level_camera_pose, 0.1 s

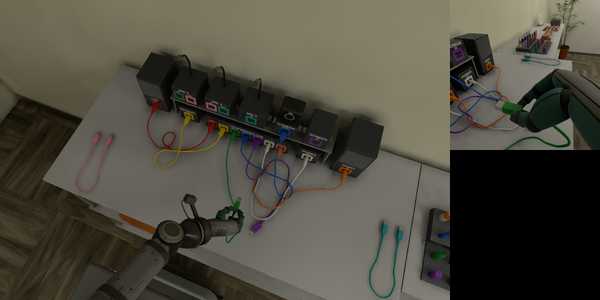R 16 847 216, 27 69 67, 92 1 -38, 3, tips 14 28 104, 13 49 105, 6 39 52. Base. Camera 1000, -1 91 42, 100 1 0
R504712304527569567592501462003t500500500i500500500m500500500 B500500500

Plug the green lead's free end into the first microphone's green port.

R504712304527569567592501462000t502514495i502487495 B516527500
